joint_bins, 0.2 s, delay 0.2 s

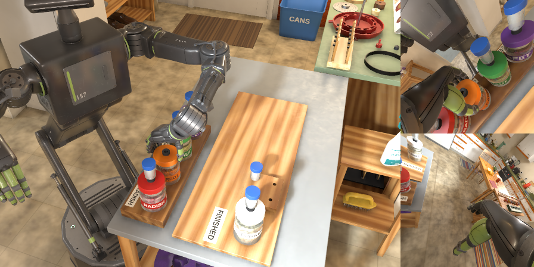R joints 52 82 -11 128 87 -98 39, 360 -352 280, 0 0 -100, 100 0 0, 96, tips 15 -12 123, 21 106 124, 4 106 125, -13 107 122, -28 104 102. L joints 96 21 -96 81 131 -99 -108, 406 64 134, 0 0 -100, 98 19 0, 72, tips 16 -5 124, 21 -90 126, 4 -93 125, -12 -90 121, -28 -89 109. Torso joints 376. Base. Camera 1112 -414 991, -56 48 -68, 65 76 0

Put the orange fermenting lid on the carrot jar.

128 128 128 128 128 128 128 255 128 128 128 128 128 128 128 128 128 128 128 128 128 128 128 128 128 128 127 128 128 128 201 130 153 131 129 119 128 128 116 128 127 121 128 128 127 128 128 128 128 128
